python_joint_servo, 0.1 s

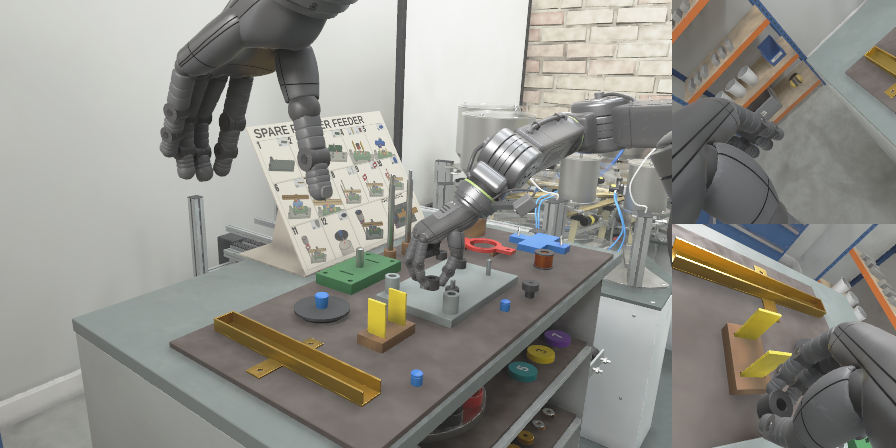R joints 83 33 -95 123 51 -56 50, 429 27 84, 4 4 -100, 64 77 6, 13, tips 12 27 103, 20 53 105, 4 53 104, -8 34 49, -18 34 44. L joints 60 131 -39 122 120 -64 3, 300 454 324, 0 0 -100, -100 0 0, 81, tips 13 10 103, 18 -89 104, 3 -90 105, -11 -90 102, -24 -88 86. Torso joints 717. Base. Camera 29 688 397, 64 -71 -29, -75 -67 0
right.servo_j([1.449, 0.581, -1.657, 2.140, 0.884, -0.985, 0.868])
right.gripper.move(0.013)
right.move_thumb(0.012, 0.027, 0.103)
right.move_index(0.020, 0.053, 0.105)
right.move_middle(0.004, 0.053, 0.104)
right.move_ring(-0.008, 0.034, 0.049)
right.move_little(-0.018, 0.034, 0.044)
left.servo_j([1.043, 2.294, -0.684, 2.128, 2.088, -1.119, 0.046])
left.gripper.move(0.081)
left.move_thumb(0.013, 0.010, 0.103)
left.move_index(0.018, -0.089, 0.104)
left.move_middle(0.003, -0.090, 0.105)
left.move_ring(-0.011, -0.090, 0.102)
left.move_little(-0.024, -0.088, 0.086)
torso.move(0.717)
base.move(0.000, 0.000, 0.000)

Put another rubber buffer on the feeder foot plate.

right.servo_j([1.502, 0.725, -1.663, 2.060, 1.067, -0.865, 0.628])
right.gripper.move(0.000)
right.move_thumb(0.014, 0.044, 0.097)
right.move_index(0.018, 0.042, 0.101)
right.move_middle(0.004, 0.045, 0.101)
right.move_ring(-0.008, 0.034, 0.048)
right.move_little(-0.018, 0.035, 0.043)
left.servo_j([1.044, 2.294, -0.685, 2.128, 2.087, -1.119, 0.046])
